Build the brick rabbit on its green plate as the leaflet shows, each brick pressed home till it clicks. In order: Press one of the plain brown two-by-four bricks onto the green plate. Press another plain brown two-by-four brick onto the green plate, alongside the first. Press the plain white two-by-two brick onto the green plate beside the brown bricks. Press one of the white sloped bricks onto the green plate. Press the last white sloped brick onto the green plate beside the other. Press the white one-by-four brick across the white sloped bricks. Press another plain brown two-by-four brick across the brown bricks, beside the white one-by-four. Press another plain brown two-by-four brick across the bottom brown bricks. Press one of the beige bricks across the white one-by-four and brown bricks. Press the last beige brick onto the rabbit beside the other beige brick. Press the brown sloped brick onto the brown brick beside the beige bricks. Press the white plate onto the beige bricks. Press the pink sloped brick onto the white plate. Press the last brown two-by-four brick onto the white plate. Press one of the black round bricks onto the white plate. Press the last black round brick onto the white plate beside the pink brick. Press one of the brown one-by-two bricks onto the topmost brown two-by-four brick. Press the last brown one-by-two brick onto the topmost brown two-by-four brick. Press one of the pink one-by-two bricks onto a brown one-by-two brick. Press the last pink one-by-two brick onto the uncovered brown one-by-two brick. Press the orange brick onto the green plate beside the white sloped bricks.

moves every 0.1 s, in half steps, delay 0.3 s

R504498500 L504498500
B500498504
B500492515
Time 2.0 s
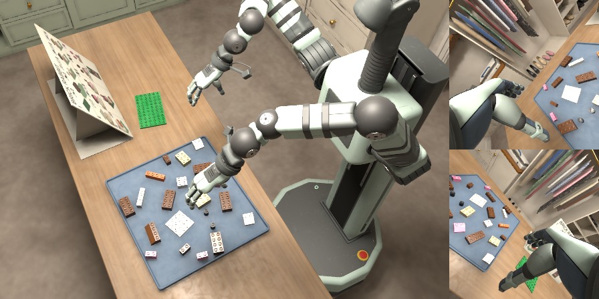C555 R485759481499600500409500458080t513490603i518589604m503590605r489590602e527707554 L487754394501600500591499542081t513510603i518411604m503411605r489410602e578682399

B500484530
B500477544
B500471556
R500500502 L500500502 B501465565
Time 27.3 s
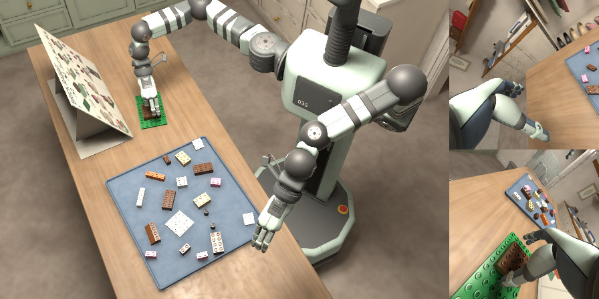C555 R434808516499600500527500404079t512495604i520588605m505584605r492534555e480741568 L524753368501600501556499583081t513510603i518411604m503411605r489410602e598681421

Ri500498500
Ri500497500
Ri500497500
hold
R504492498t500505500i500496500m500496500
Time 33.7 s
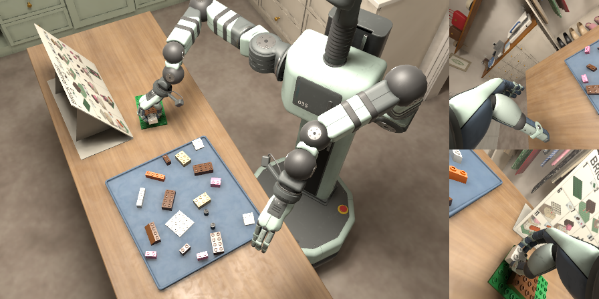C555 R434807500501600499403501474026t513520604i520558605m505558605r492536547e480743568 L524754368501600501556499583081t513510603i518411604m503411605r489410602e598682421

hold
hold
hold
hold
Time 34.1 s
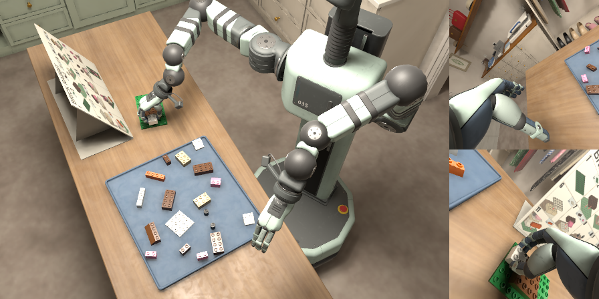C555 R434809501500600500403500475026t513520604i520558605m505558605r492536547e480743568 L524754368501600501556499583081t513510603i518411604m503411605r489410602e598682421

R504500502498500500500
R504504504
R502506506496500500500
R502508508496502500500
R502508508496502500500
R504506504
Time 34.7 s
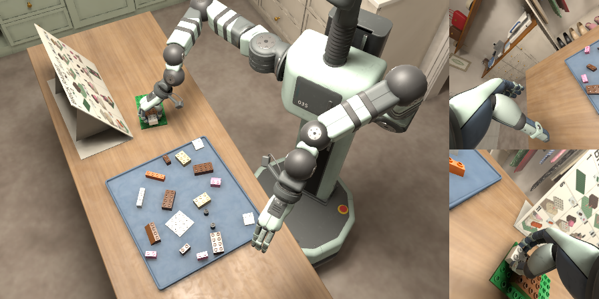C555 R434810501500600499403500475026t513520604i520558605m505558605r492536547e481743569 L524754368501600501556499583081t513510603i518411604m503411605r489410602e598682421

R504506504
R502506502
R502506504
R502508502
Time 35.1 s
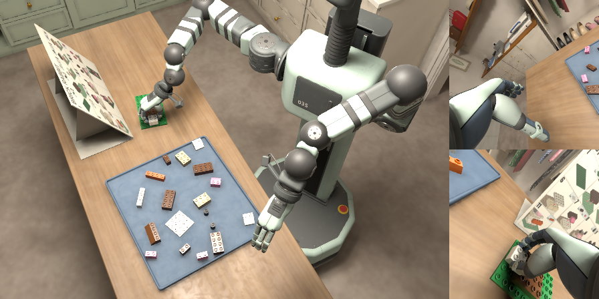C555 R434812502500600497403500476026t513520604i520558605m505558605r492536547e482743570 L524753369501600501556499583081t513510603i518411604m503411605r489410602e598682421

R502510504
R502512504
R502516506500500498500
hold
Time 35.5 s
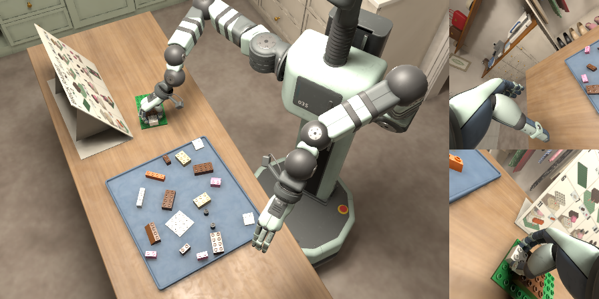C555 R434813502500600497403499476026t513519604i520558605m505558605r492536547e483743571 L524753368501600501556499583081t513510603i518411604m503411605r489410602e598682421

R504512506
hold
hold
R504504502t501516496i499492498m500493498
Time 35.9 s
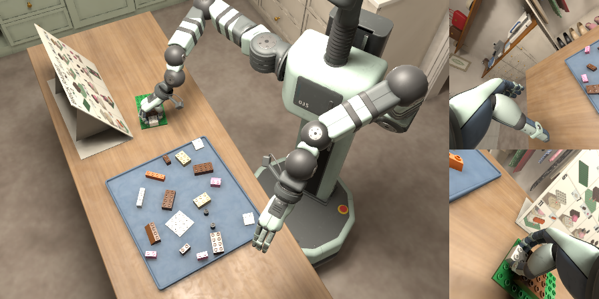C555 R434814502500600496403499476026t513519604i520558605m505558605r492536547e483743571 L524754368500600501556499583081t513510603i518411604m503411605r489410602e598682421

R504500498t500504500i500498500m500498500
R504500498t500499500i500501500m499500500
R504500498m500501500
Rt500500499i500501500
R504496500t501500500i500501500m500501500
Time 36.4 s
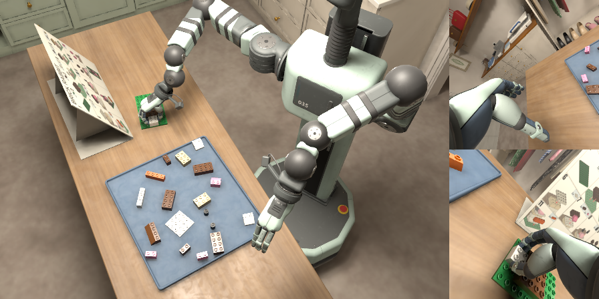C555 R434813502501600497403500476028t513518604i520558606m505558605r492536547e483743571 L524754369501600501556499583081t513510603i518411604m503411605r489410602e598682421

R504484500t500497500i500504500m500504500
R506468496500494500500t500493500i500508500m500508500r500499503
R516454484500478500500t500491500i500510500m500510500r500499504
R530448468500462500500t500492500i500508500m500508500r500500505
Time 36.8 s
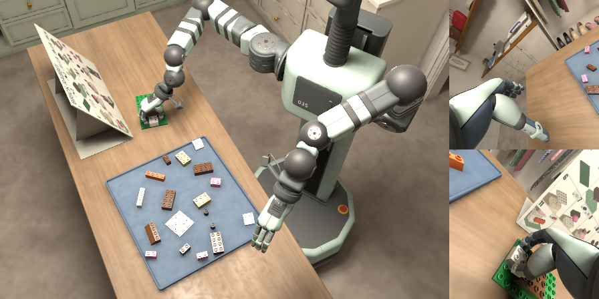C555 R434813502501600497403500476031t513517604i520560606m505560605r492536547e482743570 L524754368501600501556499583081t513510603i518411604m503411605r489410602e598682421

R545458448498446500500r500499505
R557472433498434500500t500498500r500499504
R563482425498430500500r500499503
R565488423498430500500
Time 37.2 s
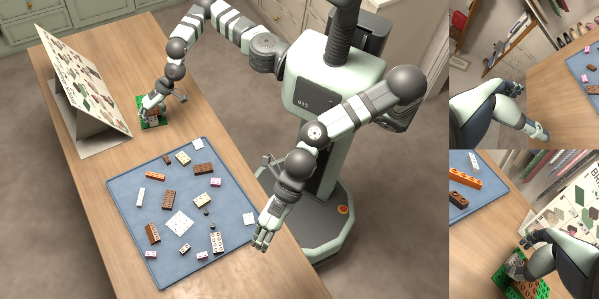C555 R438804497501600497409500458049t513508604i520570606m505570605r492535551e484743572 L524753369501600501556499583081t513510603i518411604m503411605r489410602e598682421

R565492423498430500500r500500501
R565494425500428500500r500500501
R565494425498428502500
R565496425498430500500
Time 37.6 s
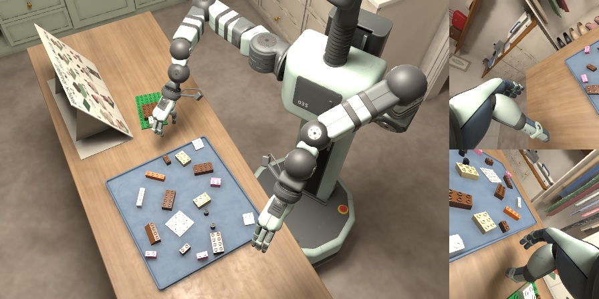C555 R451801482502600497441499419051t513507604i520571606m505571605r492534555e482744570 L524753368501600501556499583081t513510603i518411604m503411605r489410602e598682421

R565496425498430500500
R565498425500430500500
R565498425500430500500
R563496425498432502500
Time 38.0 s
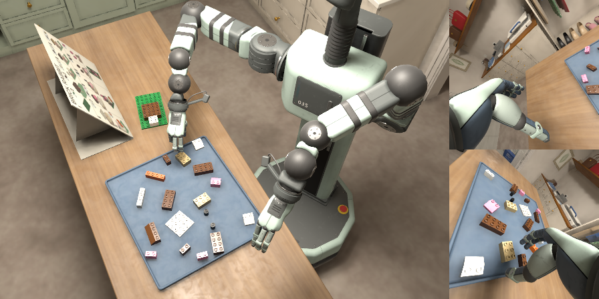C555 R465800466503600498489498401051t513507604i520571606m505571605r492534555e473744561 L524753369501600501556499583081t513510603i518411604m503411605r489410602e598682421

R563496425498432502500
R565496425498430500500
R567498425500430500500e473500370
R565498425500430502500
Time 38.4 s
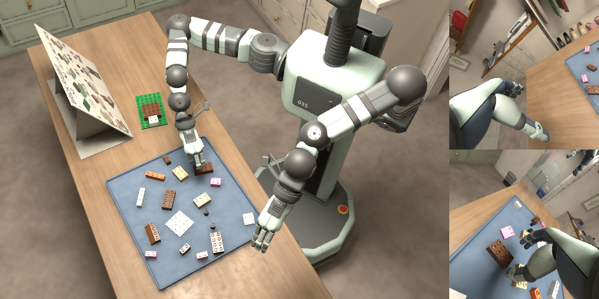C555 R478800451503600499538498408051t513507604i520571606m505571605r492534555e463744543 L524754368501600501556499583081t513510603i518411604m503411605r489410602e598682421

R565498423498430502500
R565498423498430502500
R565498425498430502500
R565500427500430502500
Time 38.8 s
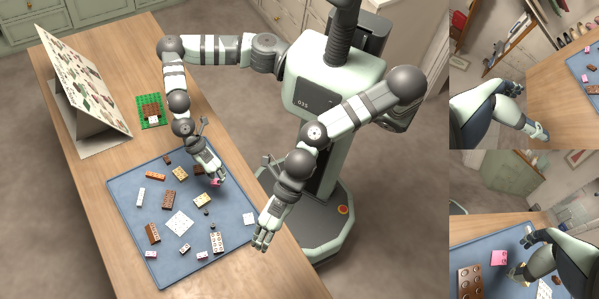C555 R491800435502600500579498439051t513507604i520571606m505571605r492534555e457743517 L524754368501600501556499583081t513510603i518411604m503411605r489410602e598681421

R563502429500432502500
R561506433498438502500
R553510441498448502500
R543514452498460502500
